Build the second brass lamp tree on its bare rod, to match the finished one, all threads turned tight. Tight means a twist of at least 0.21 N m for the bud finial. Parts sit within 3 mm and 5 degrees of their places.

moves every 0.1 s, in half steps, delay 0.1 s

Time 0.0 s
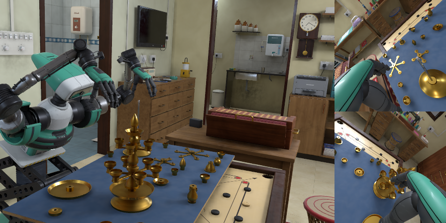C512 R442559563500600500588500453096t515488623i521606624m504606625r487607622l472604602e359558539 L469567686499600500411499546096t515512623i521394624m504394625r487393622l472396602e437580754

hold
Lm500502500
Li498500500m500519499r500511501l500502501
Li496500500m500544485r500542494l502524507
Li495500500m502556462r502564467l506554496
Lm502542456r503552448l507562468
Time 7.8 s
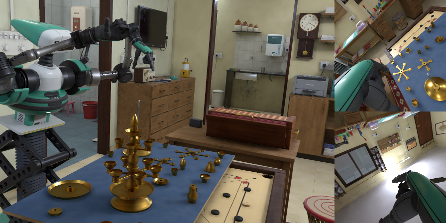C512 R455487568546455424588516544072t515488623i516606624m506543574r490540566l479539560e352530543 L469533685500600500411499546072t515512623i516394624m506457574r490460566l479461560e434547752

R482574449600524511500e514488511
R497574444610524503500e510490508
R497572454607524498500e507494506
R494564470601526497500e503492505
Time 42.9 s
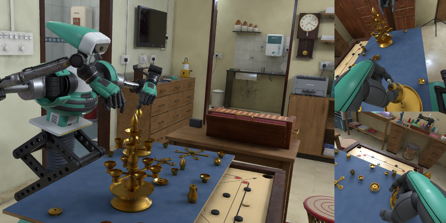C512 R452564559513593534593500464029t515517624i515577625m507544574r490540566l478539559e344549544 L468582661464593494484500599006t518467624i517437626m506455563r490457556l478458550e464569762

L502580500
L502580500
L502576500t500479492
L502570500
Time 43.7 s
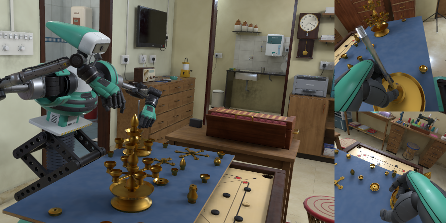C512 R452564559513593534593500464029t515517624i515577625m507544574r490540566l478539559e344549544 L468610661464593494484500599006t518467624i517437626m506455563r490457556l478458550e458574767

L502512500
L502504500
hold
Lt499479492
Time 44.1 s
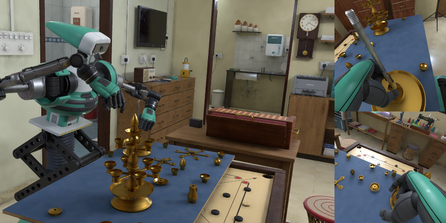C512 R452564559513593534593500464029t515517624i515577625m507544574r490540566l478539559e344549544 L468613661465593494484500599005t518467624i517437626m506455563r490457556l478458550e457575767

hold
L502498500t499484494i501516494
Lt500495499i500506499
L502496500t500501500i500499500
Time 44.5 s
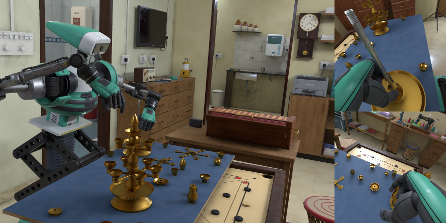C512 R452564559513593534593500464029t515517624i515577625m507544574r490540566l478539559e344549544 L468613661465593494484500599006t517467624i516437625m506455563r490457556l478458550e457575767

L504494501t501501500
L506492501t500501500i500498500
L516478503t500502500i500498500
L530464504
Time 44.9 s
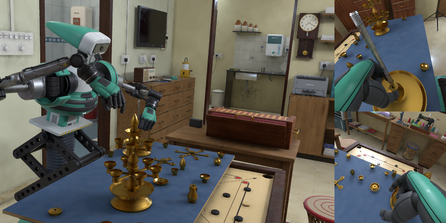C512 R453564559513593534593500464029t515517624i515577625m507544574r490540566l478539559e344549544 L469612661465593494484500599009t518469625i516435626m506455563r490457556l478458550e457575767

L558460508500492500500t499508500i500493500m500501504r500501502l500501501
L579466513500486500500t498513500i499488500m500501507r500502506l501502505
L597480516500480500500i499491500m500502507r500501504l500502504
L603494516500476500500m500500506r500503504l501501506e512496490
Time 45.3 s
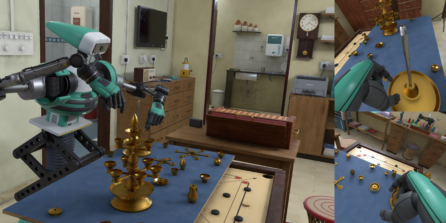C512 R453564559513593534593500464029t515517624i515577625m507544574r490540566l478539559e344549544 L481605663465593492478500598023t517479625i516426626m506457568r490458559l478460553e459574766

L605508516500472500500m500500504r500502504
L603516516500470500500t499501500m500499503l501500504
L603522518500468500500l500500502
L603524518500468498500m500500501r500500502
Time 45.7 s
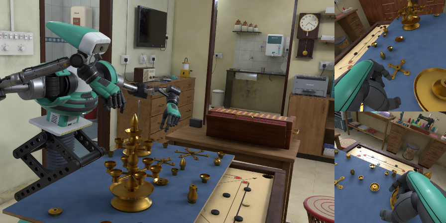C512 R453564559513593534593500464029t515517624i515577625m507544574r490540566l478539559e344549544 L503607666467593485459500591028t516483625i515424626m506457573r490461564l479460558e461574763

L601528515500470498500
L599532513500470498500
L598536512500472498500r500499501l501500501
L596540512500474498500
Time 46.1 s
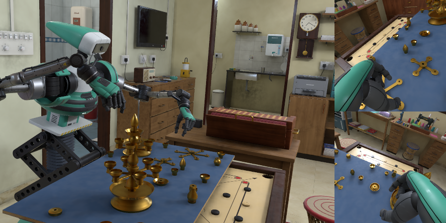C512 R453564559513593534593500464029t515517624i515577625m507544574r490540566l478539559e344549544 L523613669471593479441500581028t515483625i515424626m506457574r490461565l478461559e464577758

L582542509500478498500
L565544503500484498500
L541542498500490498500e511508476
L519538496
